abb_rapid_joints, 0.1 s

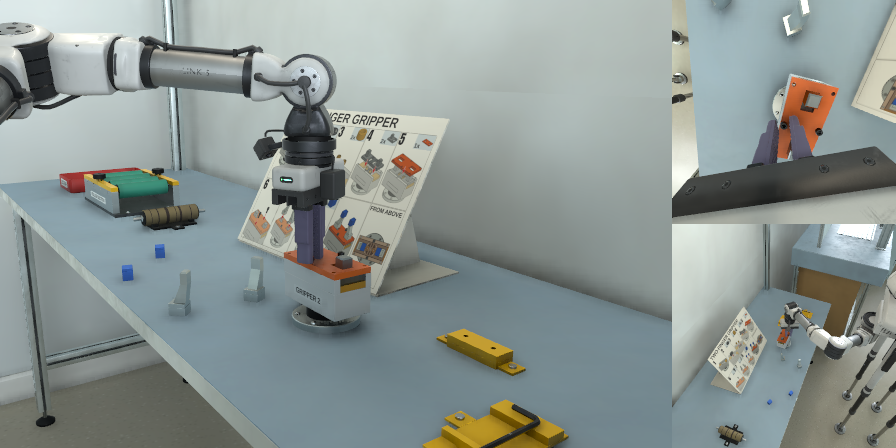R joints -67 109 89 108 -108 -85 -157, 701 96 903, 0 0 -100, 89 46 0, 17. Torso joints 550. Base. Camera 263 -594 1141, 55 80 -24, 82 -57 0
MoveAbsJ [-67.4,108.8,89.1,108.1,-108.0,-85.0,-157.2], vmax, fine, tool0;
g_MoveTo 16.9;
Set_torso [549.8];
Set_base [0.0,0.0,0.0];

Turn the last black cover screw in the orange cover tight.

MoveAbsJ [-67.5,108.8,89.1,108.2,-108.0,-85.0,-157.5], vmax, fine, tool0;
